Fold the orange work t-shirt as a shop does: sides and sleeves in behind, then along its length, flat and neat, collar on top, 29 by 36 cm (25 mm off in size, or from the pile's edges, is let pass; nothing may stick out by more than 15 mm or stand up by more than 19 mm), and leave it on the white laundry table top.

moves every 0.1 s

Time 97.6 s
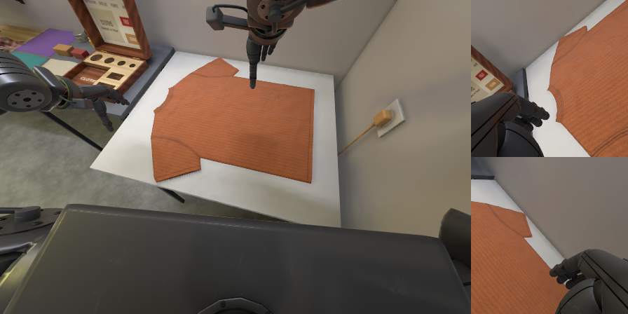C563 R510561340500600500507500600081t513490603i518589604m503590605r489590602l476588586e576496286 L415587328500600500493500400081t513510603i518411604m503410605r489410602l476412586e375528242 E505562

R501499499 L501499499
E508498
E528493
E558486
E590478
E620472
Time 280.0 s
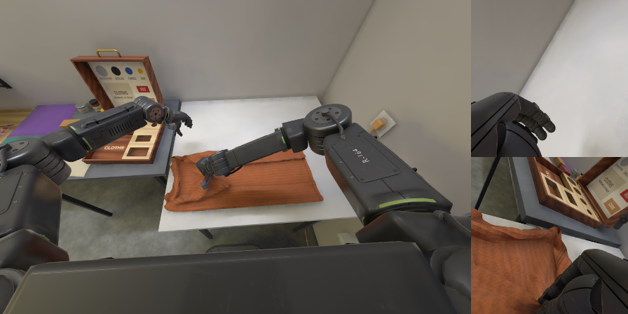C557 R468648327501600499422502563000t511533606i515544606m503543607r490538602l477540592e553570315 L443630372500600500451500413045t513489605i518432605m503432605r490432602l477431592e397570288 E497556

R481504520499493499500
R481505520500492499500e475499499
R482508519500493499500e478508496
R483511518500493499500e476510495
R485515516499494499500e477515493
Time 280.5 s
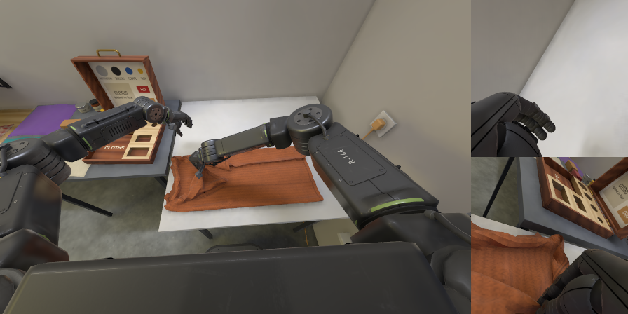C557 R460652336504600497416505554000t511533606i515544606m503543607r490538602l477540592e543570315 L443630372500600500451500413045t513489605i518432605m503432605r490432602l477431592e397570288 E497556

R486516514500494499500e479519491
R488516511500495500500e482522490
R491513508500495500500e486521490
R495509505e491516492
hold
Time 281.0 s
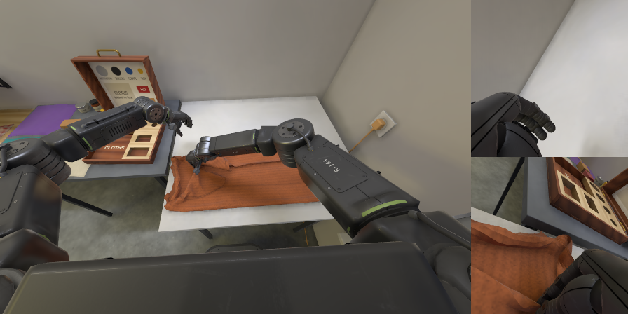C557 R455658341505600497412506547000t511533606i515544606m503543607r490538602l477540592e536578311 L443630372500600500451500413045t513489605i518432605m503432605r490432602l477431592e397570288 E497556

hold
hold
hold
hold
Rt503519494i501489496m501495497r499503500l499503500
R500499499t502505498i502500499m501505499r500507500l497510501e501506497
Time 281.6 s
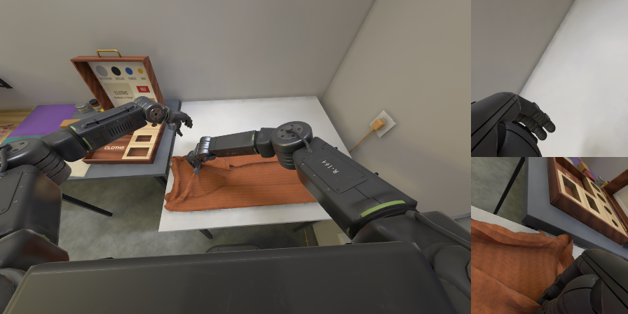C557 R454659341505600497412506547000t511533606i516544606m503543607r489540602l477541592e536579311 L443631372500600500451500413045t513489605i518432605m503432605r490432602l477431592e397570288 E497556

R499499499501500501500t502488499i502513500m501515499r499520501l498517501e501509497
R499500500t501485498i501516499r500520500l500518500e501510496
R499500500501500502500t501482498i500517499m500515499e501509496
R499500500501500501500t500491499i500508500m500507500r501507499e500508496
R499499499501500501500t500497500l501504499e500508496
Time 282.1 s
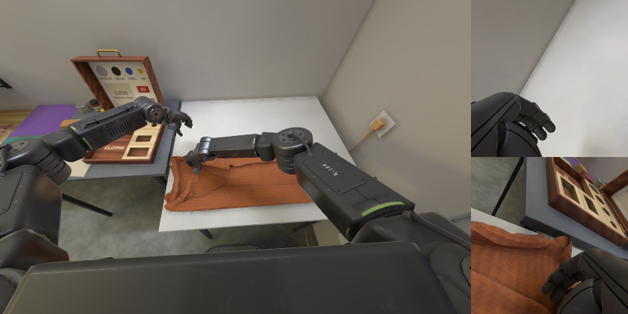C557 R453659341504600498412504547032t513517604i518562605m503561605r490561602l476560592e537582309 L443631372500600500451500413045t513489605i518432605m503432605r490432602l477431592e397570288 E497556

R499499499501500501500r500501500e500508497
R499499499501500501500
R500500499
hold
hold
R502490498e505501500 L503499498500499500500t500495500i500505500m500505500r500505500l500505500
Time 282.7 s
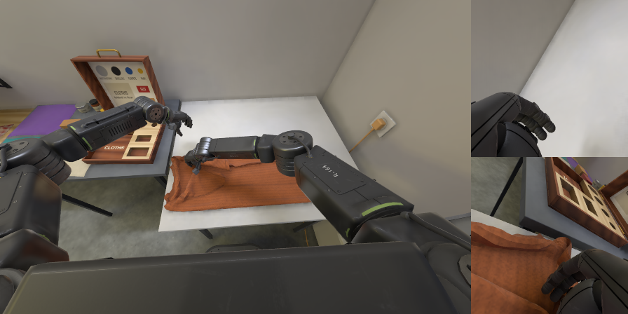C557 R453659342503600499412503547031t513517605i518561606m503561606r489561602l477563592e537584309 L443630372500600500451500413045t513489605i518432605m503432605r490432602l477431592e397570288 E497556

R503482497501501501500e510497503 L505500498
R505474496501502502500 L507501497500498500500t500499500i500501500m501500500
R507472496501502502500 L508502497500498500500t500494499i500503500m500501500l500501500
R510473495501502502500 L510502497500497500500t500498500i500501500m500501500
R513476493500503502500 L511503497500497500500t500496500i500503500
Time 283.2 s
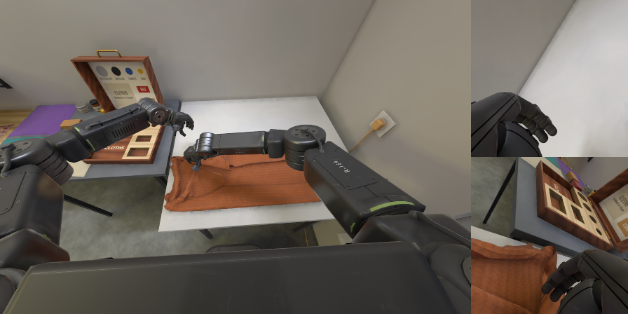C557 R455649340500600500413500549031t513517605i518561606m503561606r489561602l477563592e543581311 L446632372500600500454500411034t513483604i518437605m503436605r490437602l477435592e397570288 E497556

R520479491500504501500 L512503496500496500500t500501500i500501500
R527481488500504500500 L513504495500496500500m500501500
R535483486500504500500 L515505495500496500500
R542485484500505500500 L516507495500496500500i500499500
R547487482500505500500 L518508495500496500500
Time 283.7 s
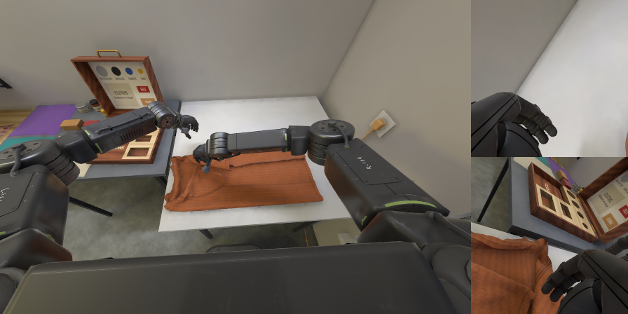C557 R468641336500600501416499555031t513517605i518561606m503561606r489561602l477563592e558578313 L452634370500600500459500409034t513484604i518438605m503437605r490437602l477435592e399572289 E497556

R550490481499505500500 L519508495500496500500
R550493482499505500500 L519508495500496500500
R548497482499504500500e547504485 L520508494500495500500
R547499483499504499500e544505482 L521509494500494500500
R546500484499503499500 L521510494501493500500
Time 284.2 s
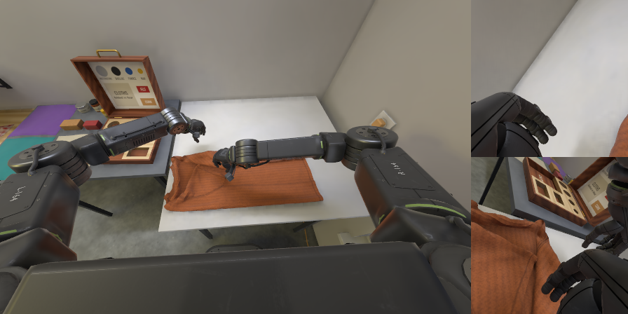C557 R488639329499600500420499560031t513517605i518561606m503561606r489561602l477563592e579578308 L460638369500600499466500406034t513484604i518437605m503438605r490437602l477435592e403576291 E497556

R545500486500503499500 L522511494501492500500
R544501486500503500500 L522512494500491500500
R542501486500503500500 L523513494500491500500
R541502487500503500500 L523513495500492500500
R538502488499503499500 L523513494500493500500e519510507
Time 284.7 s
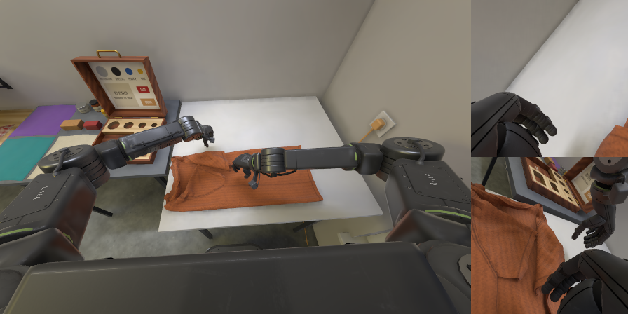C557 R507639323499600501423499564031t513517605i518561606m503561606r489561602l477563592e596577299 L469644367500600500478500402034t513484604i518437605m503438605r490437602l477435592e409581293 E497556

R536501489 L522512495500493500500
R533501490500502500500 L519512495500494501500
R531501491500502500500 L518512495500494500500
R527502492500502500500 L516510495501495500500
R522502493 L514508496501496500500
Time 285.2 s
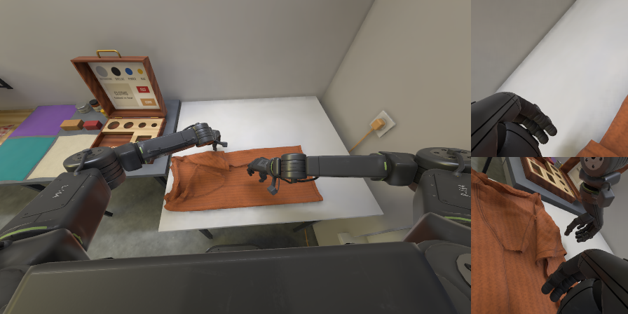C557 R520640320499600500425499566031t513517605i518561606m503561606r489561602l477563592e608574290 L477649365500600500487500401034t513484604i518437605m503438605r490437602l477435592e416585295 E497556

R514501495 L509505497500497500500
R507500497
hold
hold
hold
R499499499500501500500
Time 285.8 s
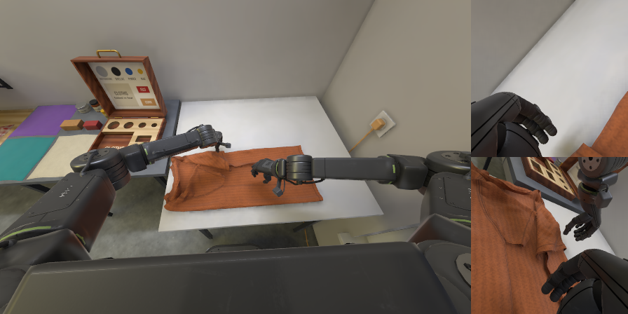C557 R523640319500600500425500566031t513517605i518561606m503561606r489561602l477563592e611573287 L479650365500600499489499401034t513484604i518437605m503438605r490437602l477435592e419587296 E497556

hold
L498499499
hold
hold
hold
hold
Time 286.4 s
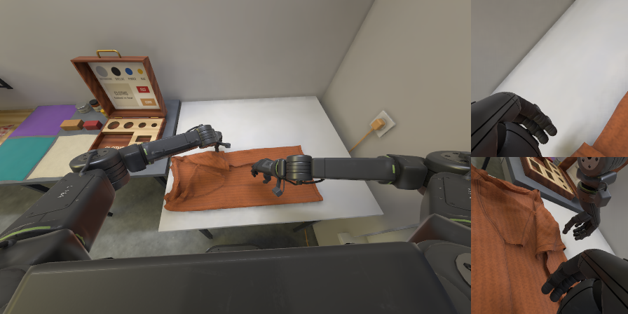C557 R523640319499600500426500567031t513517605i518561606m503561606r489561602l477563592e610573287 L479650365500600500489500401034t513484604i518437605m503438605r490437602l477435592e418587296 E497556

L500503499
L500507499501499500500
L500512498501498500500
L501515498
L501516498500498500500
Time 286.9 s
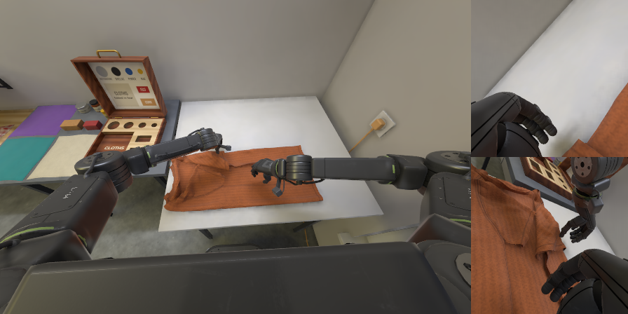C557 R523640319499600500426500567031t513517605i518561606m503561606r489561602l477563592e610573287 L479655365500600500491500400034t513484604i518437605m503438605r490437602l477435592e419589295 E497556

L501516498500497500500
L501514498
L500512498
L500507498501499500500
hold
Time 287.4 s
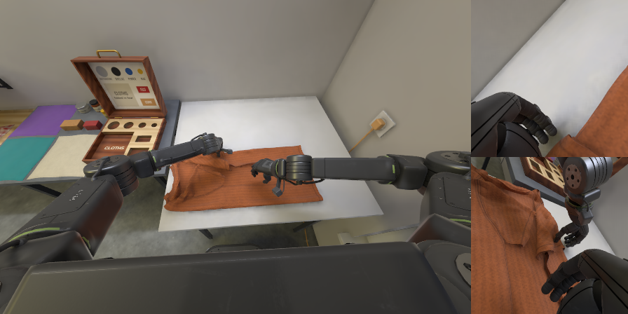C557 R523640319499600500426500567031t513517605i518561606m503561606r489561602l477563592e610573287 L479660364500600500493500400034t513484604i518437605m503438605r490437602l477435592e422592294 E497556

hold
hold
Lt500498500i500503500m500502500r500503500l500503500
Lt500496500i500505500m500505500r500505500l500505500
Lt500496500i500505500r500505500l500505500
Lt500496500i500505500m500505500r500506500l500505500
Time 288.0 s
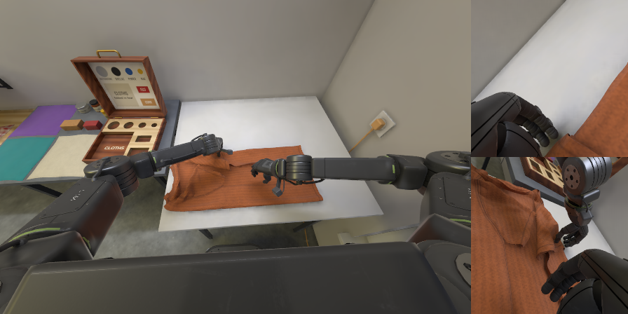C557 R523640319499600500426500567031t513517605i518561606m503561606r489561602l477563592e610573287 L479660364500600501494501400028t513481604i518441605m503441605r490441602l477440592e422592294 E497556

Lt500496500i500505500m500505500r500506500l500505500
Li500505500m500505500r500506500l500505500
Lt500496500i500506500m500505500r500506500l500505500
Lt500496500i500506500m500505500r500506500l500505500
Lt500496500i500506500m500505500r500506500l500505500
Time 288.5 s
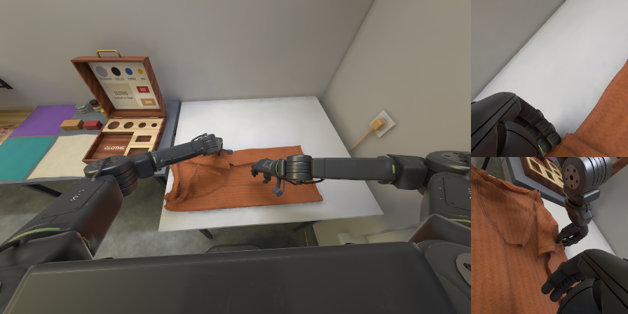C557 R523640319499600500426500567031t513517605i518561606m503561606r489561602l477563592e610573287 L479660364500600501494501400014t513476604i518450606m503449605r490451603l477448592e422592294 E497556

Lt500496500i500506500m500505500r500506500l500505500
Lt500496500i500506500m500505500r500506500l500505500
Lt500495500i500506499m500505500r500506499l500505500
Lt500495500i500507499m500505500r500506499l500505500
Lt500495500i500506498m500505500r500505500l501505500
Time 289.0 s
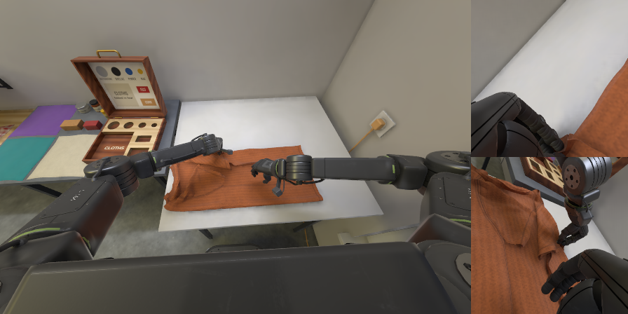C557 R523640319499600500426500567031t513517605i518561606m503561606r489561602l477563592e610573287 L479660364500600501494501400001t513471605i518458605m503457605r490460602l476456592e422592294 E497556

Lt500494500m500505500l501505500
Lt500493500m500505500
Lt500492499
Lt501490497m500503499l500501500
Lt502484494i499508497m501505497
Lt502479492i498510496m501506496
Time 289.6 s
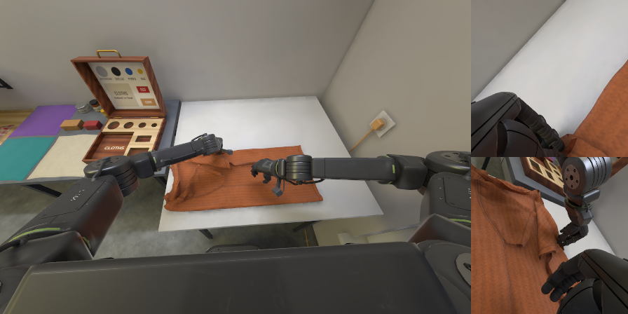C557 R523640319499600500426500567031t513517605i518561606m503561606r489561602l477563592e610573287 L479660364500600501494501400000t512469606i519457605m503461606r490462603l477460592e422592294 E497556

hold
hold
Li499511496
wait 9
L500495498500501500500
L500490497499502500500
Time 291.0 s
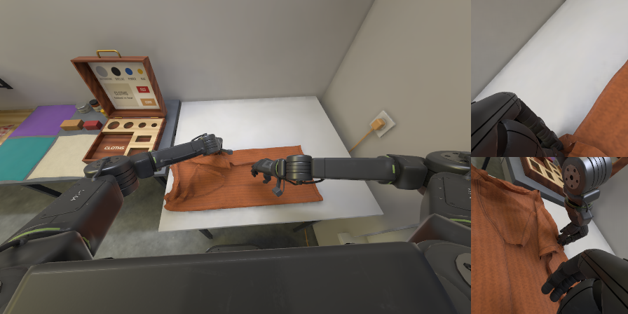C557 R523640319499600500426500567031t513517605i518561606m503561606r489561602l477563592e610573287 L479660364500600501493501400000t512468605i516457606m503461606r490462603l477460592e422592294 E497556

L499485496499503500500e493490504
L498482495499504500500
L497480492500505500500
L497480490500507500500
L497481488500509500500
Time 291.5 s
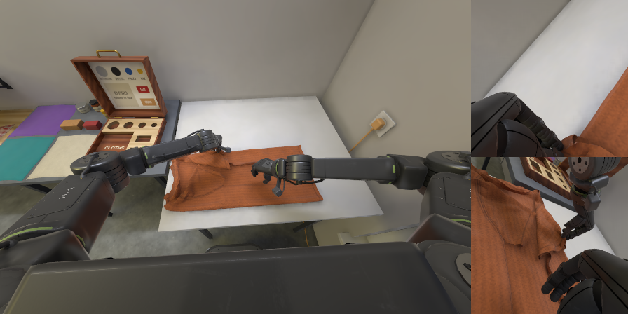C557 R523640319499600500426500567031t513517605i518561606m503561606r489561602l477563592e610573287 L479652362500600500487500401000t512468605i516457606m503461606r490462603l477460592e417588294 E497556

L496483486500510500500
L495486486500509500500
L495489487500508500500
hold
hold
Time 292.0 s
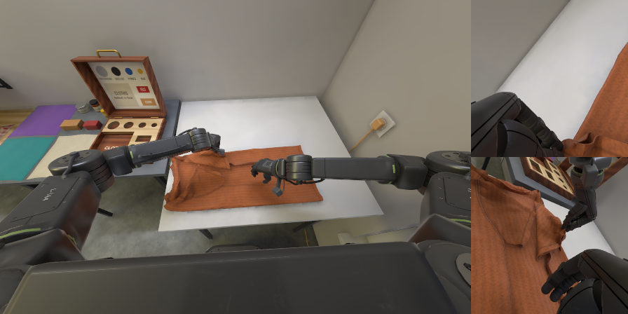C557 R523640319499600500426500567031t513517605i518561606m503561606r489561602l477563592e611573287 L477647357500600500475500403000t512468605i516457606m503461606r490462603l477460592e410584293 E497556

L500499498
hold
hold
L498494494500502500500
L496489489500504500500
L494485484500506500500
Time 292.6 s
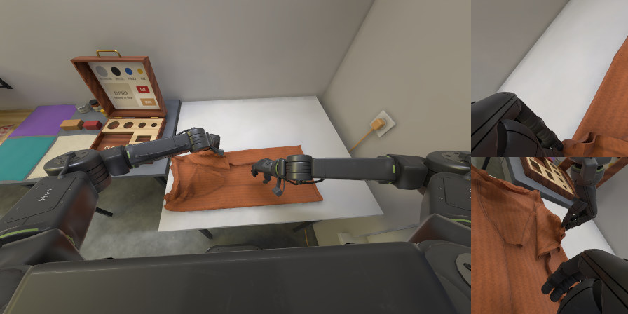C557 R523640319499600500426500567031t513517605i518561606m503561606r489561602l477563592e610573287 L477646356500600500473500404000t511468605i516457606m503461606r490462603l477460592e409584292 E497556

L493484481499507500500
L492484479499508500500
L491485477499509500500e480487491
L490487474500510499500e479487489
L489491472500511499500m500503499
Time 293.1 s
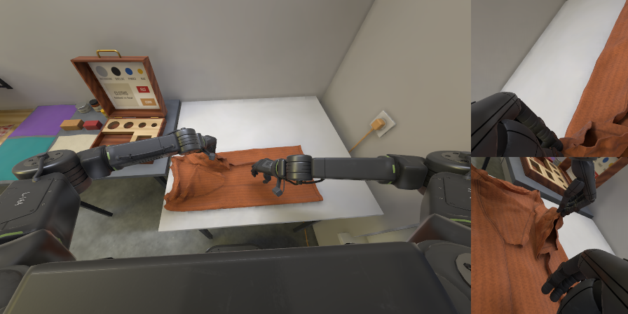C557 R523640319499600500426500567031t513517605i518561606m503561606r489561602l477563592e611573287 L474639347500600500461500408000t511467605i516457606m504463604r490462603l477460592e400579288 E497556

L487496470500511500500
L486501468499512500500t503481493
L485506467499513500500
L484510466499513500500
L484513467500513500500
